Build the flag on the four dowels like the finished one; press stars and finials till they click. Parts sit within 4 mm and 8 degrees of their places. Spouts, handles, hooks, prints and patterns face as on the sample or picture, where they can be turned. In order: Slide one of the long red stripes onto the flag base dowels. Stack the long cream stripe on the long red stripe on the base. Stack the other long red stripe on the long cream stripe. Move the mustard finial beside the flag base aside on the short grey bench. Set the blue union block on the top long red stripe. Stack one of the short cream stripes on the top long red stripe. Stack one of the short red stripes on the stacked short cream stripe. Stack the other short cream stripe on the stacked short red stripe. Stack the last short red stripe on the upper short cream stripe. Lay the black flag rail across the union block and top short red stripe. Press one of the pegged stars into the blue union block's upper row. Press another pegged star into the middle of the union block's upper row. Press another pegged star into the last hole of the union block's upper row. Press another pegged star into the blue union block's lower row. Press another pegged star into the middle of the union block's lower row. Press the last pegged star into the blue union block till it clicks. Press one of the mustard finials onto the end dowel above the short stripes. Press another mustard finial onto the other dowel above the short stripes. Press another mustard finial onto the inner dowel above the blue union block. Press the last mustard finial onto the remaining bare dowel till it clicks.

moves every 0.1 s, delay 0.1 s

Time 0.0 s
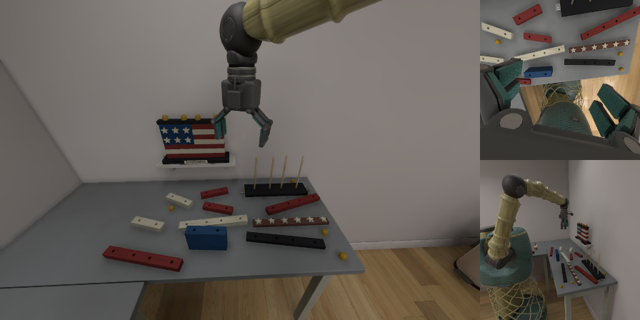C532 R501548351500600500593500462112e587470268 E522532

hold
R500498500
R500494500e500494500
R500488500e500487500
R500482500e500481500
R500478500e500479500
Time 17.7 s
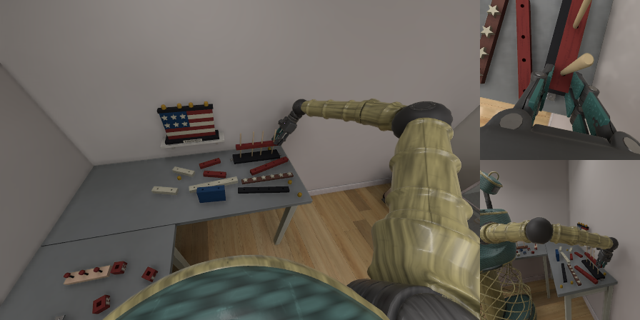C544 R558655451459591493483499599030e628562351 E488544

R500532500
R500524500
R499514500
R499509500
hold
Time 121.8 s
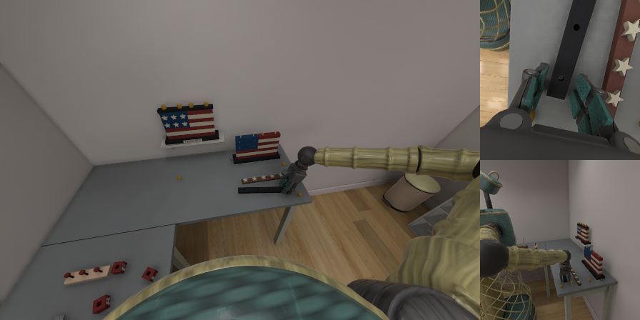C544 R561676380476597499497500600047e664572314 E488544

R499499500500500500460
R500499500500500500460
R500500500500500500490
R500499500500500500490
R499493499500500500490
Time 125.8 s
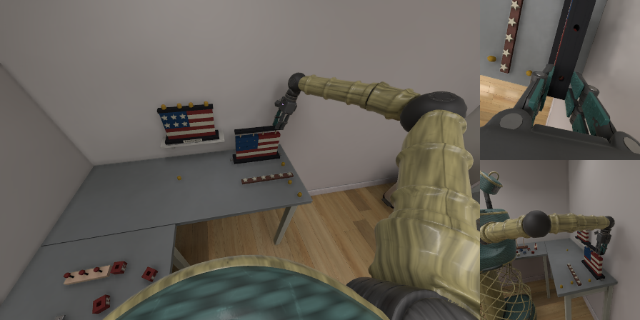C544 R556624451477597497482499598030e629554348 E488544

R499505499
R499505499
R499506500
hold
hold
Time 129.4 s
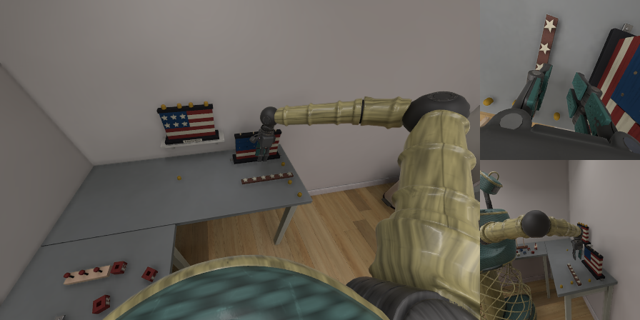C544 R527649409492600499483500598037e630554348 E488544

R467529472500500496500e475506518
R467529474500500497500e474508518
R470528476500500497500e474508517
R479522483
R488515490501500499500
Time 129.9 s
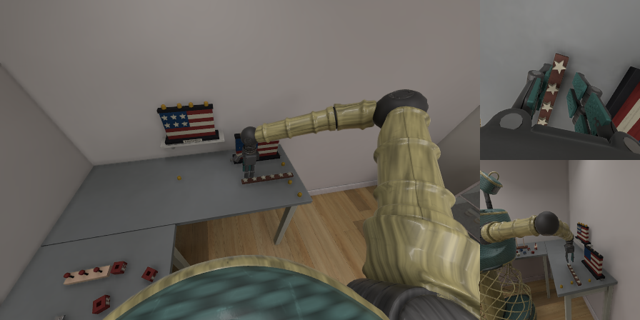C544 R510664395499600499483500598037e615556358 E488544

R496508495
hold
hold
R499499500
hold
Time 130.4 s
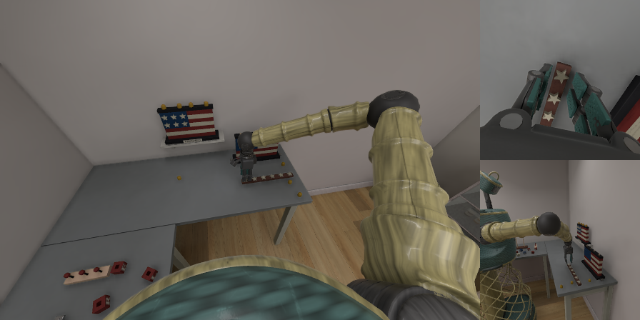C544 R508667393500600500483500598037e612557360 E488544

Re491484501
Re481467502
Re476461502
Re474462501
R499499499e472463500
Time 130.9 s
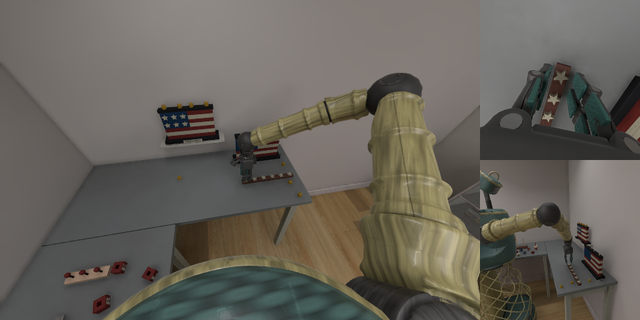C544 R508668393500600500483500598037e606547360 E488544

R500499500499500500500e469463499
R500499500e467464498
Re466466497
Re464468496
Re463469495
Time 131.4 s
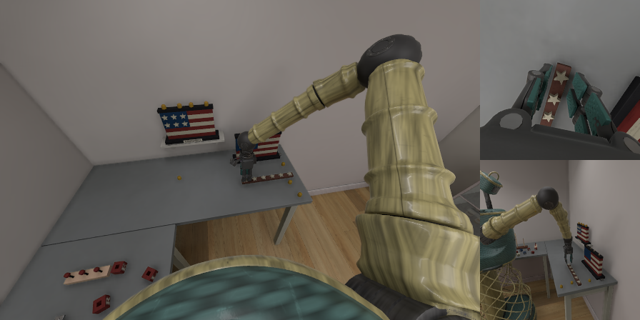C544 R508667393499600500483500598037e589527360 E488544

R499500499e463473495
Re463476495
Re463478494
Re464480493
Re465483493
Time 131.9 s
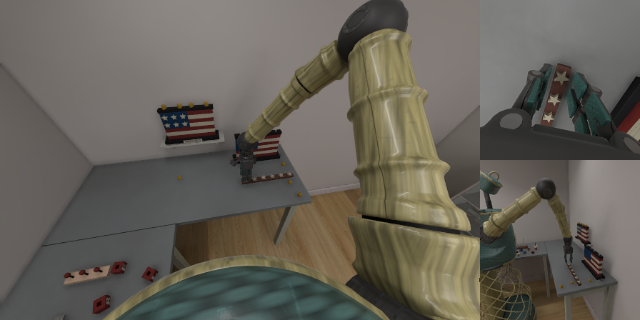C544 R508668393500600500483500598037e569512357 E488544

Re467485493
Re468487493
Re470489493
Re471491493
Re472492493
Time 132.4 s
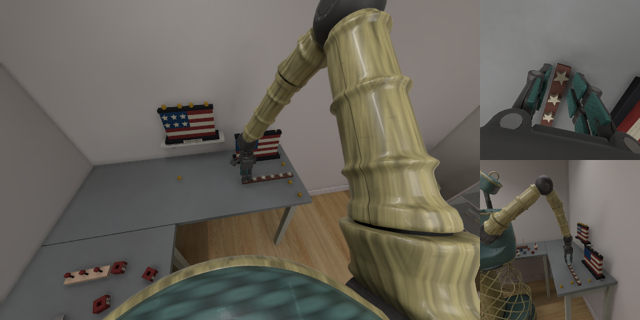C544 R508668393500600500483500598037e552505353 E488544

Re473493493
Re476495493
hold
hold
hold
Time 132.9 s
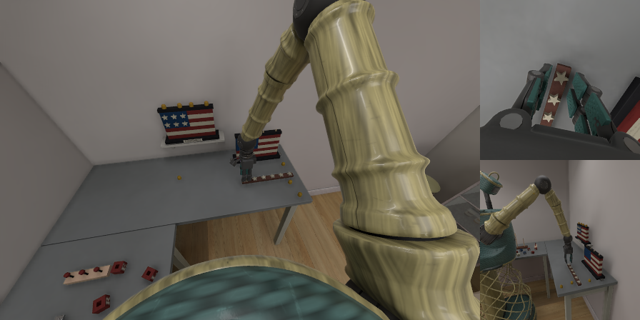C544 R508667393500600500483500598037e540501350 E488544

R501507500
R501514500500499500500
R500517500
R500514500
R500509499
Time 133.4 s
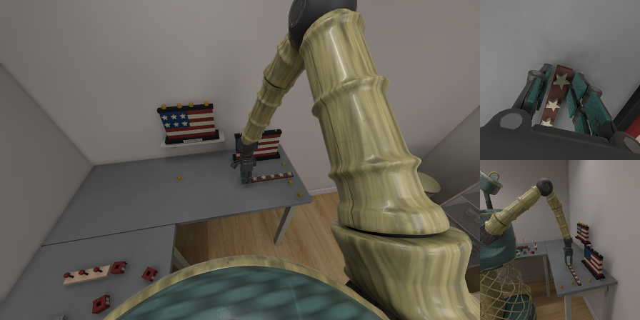C544 R508672393500600500482500598037e539505352 E488544

hold
hold
hold
R500500500500500500463
hold
hold
